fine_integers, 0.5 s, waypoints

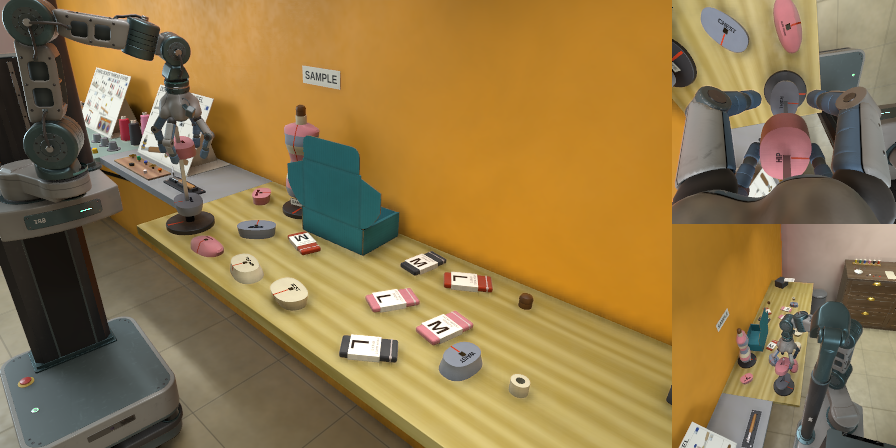R 278 347 241, -10 2 -99, -79 -60 7, 97, tips 0 -52 157, 53 0 158, 0 63 158, -60 0 158. Base. Camera 1512 -134 634, -70 56 -44, 63 77 -1
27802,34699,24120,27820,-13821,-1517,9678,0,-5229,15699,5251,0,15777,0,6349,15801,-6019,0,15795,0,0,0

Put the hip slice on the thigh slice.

27802,34699,13620,27824,-13854,-1670,8303,0,-5248,15702,5302,0,15742,0,998,14388,-1007,0,14385,31,0,4
